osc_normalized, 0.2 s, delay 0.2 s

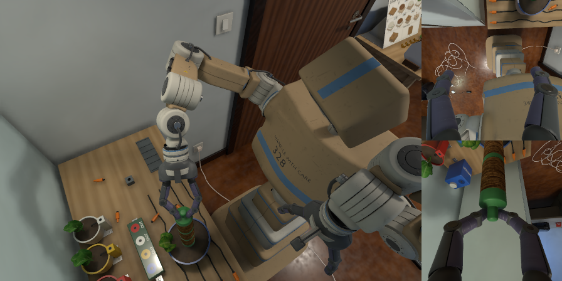R 464 -44 406, 26 59 -76, -91 41 1, 11, tips 0 -12 146, 0 15 146. L 262 160 458, 0 0 -100, 0 -100 0, 126, tips 0 75 146, 0 -74 147. Base. Camera 520 142 1003, -32 -47 -82, -85 52 4

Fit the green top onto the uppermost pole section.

[0.000, 0.000, 0.000, 0.000, 0.000, 0.000, 0.76, 0.000, -0.102, 0.039, 0.000, 0.155, 0.061, 0.000, 0.000, 0.000, 0.000, 0.000, 0.000, -1.00, 0.000, 0.000, 0.000, 0.000, 0.000, 0.000, 0.000, 0.000, 0.000]
